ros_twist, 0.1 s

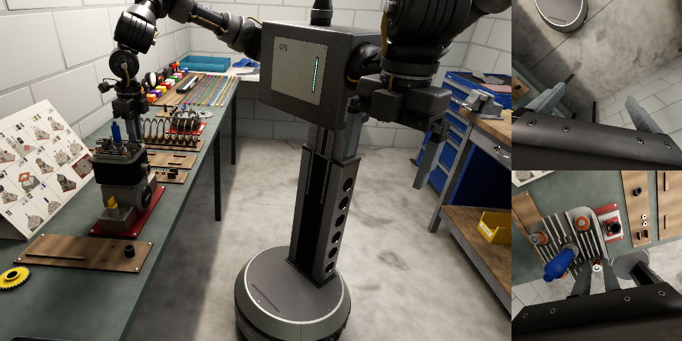R 585 -182 1063, 0 0 -100, -73 -68 0, 21. L 440 485 1226, 0 0 -100, 0 100 0, 110. Base. Camera 866 689 1442, -57 -66 -49, -77 63 5

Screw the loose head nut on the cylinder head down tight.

right_twist: {linear: {x: -0.001, y: -0.001, z: -0.007}, angular: {x: 0.00, y: 0.02, z: 2.22}}
right_gripper: {position: 0.021}
left_twist: {linear: {x: 0.000, y: 0.000, z: 0.000}, angular: {x: 0.00, y: 0.00, z: 0.00}}
left_gripper: {position: 0.110}
cmd_vel: {linear: {x: 0.000, y: 0.000}, angular: {z: 0.00}}
